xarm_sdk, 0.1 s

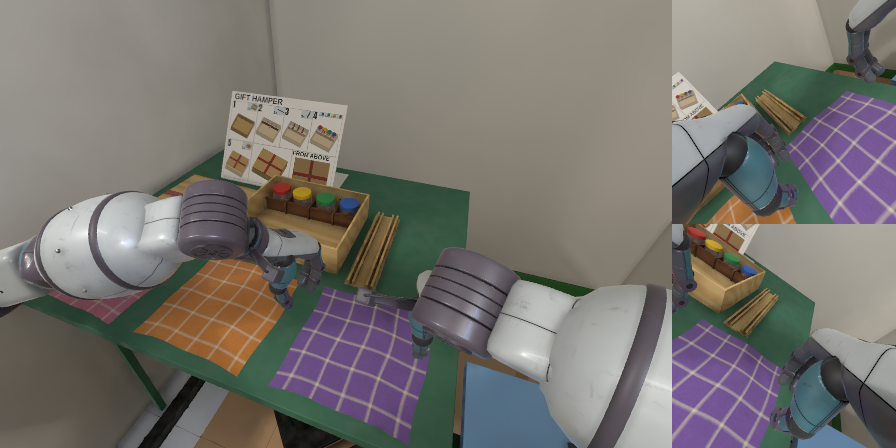R 664 -242 904, -1 0 -100, 100 -8 -1, 35, tips 21 30 153, 30 86 155, 6 86 155. L 687 -9 906, -1 -1 -100, -94 33 0, 35, tips 21 -31 153, 30 -86 154, 6 -86 154. Base. Camera 312 -190 1376, 77 22 -60, 29 -96 1
right.set_servo_cartesian([663.8, -241.7, 903.5, -179.4, 0.1, 85.7])
right.set_gripper_position(252)
right.move_thumb(21.3, 30.2, 153.3)
right.move_index(29.7, 85.7, 154.6)
right.move_middle(5.7, 86.0, 154.7)
left.set_servo_cartesian([686.9, -9.3, 905.7, 179.8, -0.6, -109.3])
left.set_gripper_position(247)
left.move_thumb(21.2, -30.7, 152.6)
left.move_index(29.8, -85.7, 154.3)
left.move_middle(6.1, -85.8, 154.1)
base.move(0.0, 0.0, 0.0)

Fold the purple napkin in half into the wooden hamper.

right.set_servo_cartesian([662.9, -236.1, 873.5, -179.4, 0.1, 85.3])
right.set_gripper_position(255)
right.move_thumb(21.3, 29.9, 153.3)
right.move_index(29.6, 85.4, 154.4)
right.move_middle(5.7, 85.7, 154.6)
left.set_servo_cartesian([679.8, -31.7, 889.2, 179.7, -0.2, -100.5])
left.set_gripper_position(244)
left.move_thumb(21.1, -30.5, 152.6)
left.move_index(29.8, -85.8, 154.1)
left.move_middle(6.1, -85.7, 154.2)
base.move(0.1, 0.0, 0.0)
